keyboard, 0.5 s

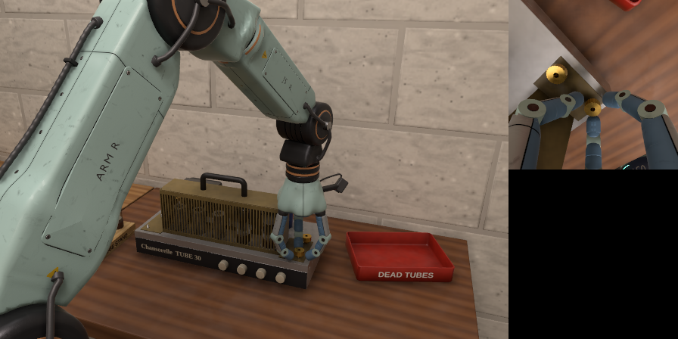R 87 450 729, 0 100 0, -3 0 -100, 27, tips 0 -21 147, 18 11 147, -18 11 147. Base. Camera 1408, 0 37 93, 100 0 0

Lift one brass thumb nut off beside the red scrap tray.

> x25 thumb 0 7 0 index -7 -4 0 middle 7 -4 0
